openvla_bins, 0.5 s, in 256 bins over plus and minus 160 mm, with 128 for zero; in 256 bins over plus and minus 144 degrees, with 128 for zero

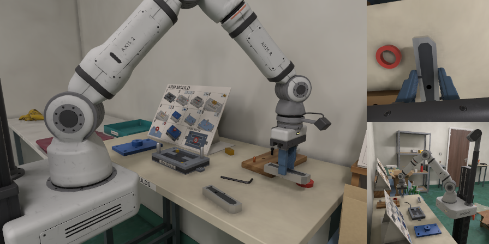R 290 131 693, 1 98 21, -77 14 -63, 32. Camera 344, -2 -98 -21

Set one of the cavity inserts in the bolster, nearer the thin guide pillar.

86 94 157 128 101 122 54
